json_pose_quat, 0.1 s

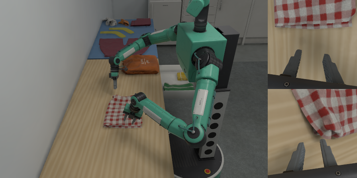R 593 -218 864, 5 41 -91, 11 90 41, 31. L 519 228 904, 28 -23 -93, -89 30 -35, 43. Base. Camera 566 1330 1896, -6 -82 -57, -100 10 -3
{"right": {"position": [0.593, -0.218, 0.864], "rotation": [0.012, 0.061, 0.975, 0.212], "gripper": 0.031}, "left": {"position": [0.519, 0.228, 0.904], "rotation": [0.050, -0.565, 0.804, -0.180], "gripper": 0.043}, "base": [0.000, 0.000, 0.000]}

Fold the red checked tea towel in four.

{"right": {"position": [0.598, -0.205, 0.869], "rotation": [0.010, 0.061, 0.988, 0.142], "gripper": 0.035}, "left": {"position": [0.519, 0.228, 0.905], "rotation": [0.050, -0.565, 0.803, -0.181]}}
